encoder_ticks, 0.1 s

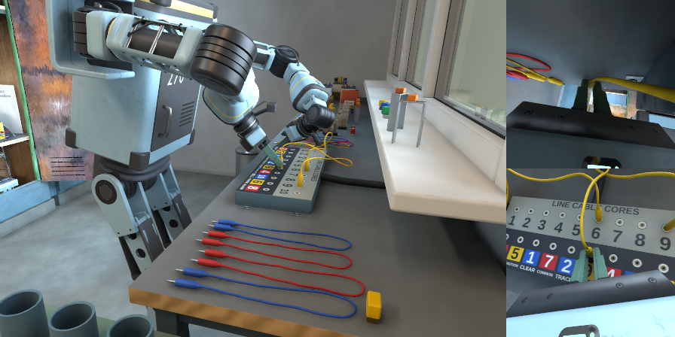R joints 97 21 -118 128 24 -76 103, 381 -23 57, 60 24 -76, 38 -92 1, 11. L joints 93 35 -115 88 104 -104 26, 330 292 15, -68 35 -64, -46 -89 0, 11. Torso joints 495. Base. Camera 558 -946 347, -25 92 -32, 96 26 2
3154,2286,706,3505,2325,1184,3217,11,3102,2446,738,3044,3237,866,2340,11,495,0,0,2048

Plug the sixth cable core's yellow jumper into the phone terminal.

3156,2286,708,3508,2328,1182,3216,24,3114,2457,746,3068,3241,866,2350,0,495,0,0,2048
